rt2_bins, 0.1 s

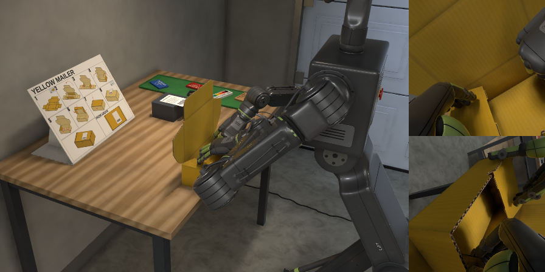R 412 -101 844, 52 -12 -85, 4 99 -12, 0, tips 15 36 124, 21 50 126, 4 45 123, -11 44 119, -28 49 109. L 359 57 877, 19 -8 -98, -98 -2 -19, 96, tips 15 12 123, 21 -105 124, 4 -105 125, -12 -108 121, -28 -103 103. Base. Camera -104 1194 1655, 36 -80 -48, -91 -42 1

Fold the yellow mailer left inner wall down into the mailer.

0 128 128 128 128 128 128 255 128 128 128 128 128 128 128 128 128 128 128 128 128 128 128 128 128 128 128 128 128 1 128 128 128 128 128 128 128 128 128 128 128 128 128 128 128 128 128 128
